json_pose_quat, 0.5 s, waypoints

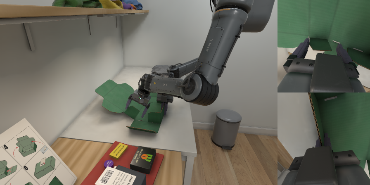R 296 6 18, 0 21 -98, 100 1 0, 7. L 445 113 65, 39 0 -92, -92 -2 -39, 94. Base. Camera 135 913 582, 30 -85 -42, -95 -32 -3
{"right": {"position": [0.296, 0.006, 0.018], "rotation": [0.075, -0.698, -0.708, -0.076], "gripper": 0.007}, "left": {"position": [0.445, 0.113, 0.065], "rotation": [0.141, -0.700, 0.685, -0.143], "gripper": 0.094}, "base": [0.000, 0.000, 0.000]}

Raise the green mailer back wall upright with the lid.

{"right": {"position": [0.295, 0.005, 0.013], "rotation": [0.074, -0.701, -0.706, -0.075], "gripper": 0.000}, "left": {"position": [0.399, 0.116, 0.092], "rotation": [0.001, -0.714, 0.700, -0.002]}}
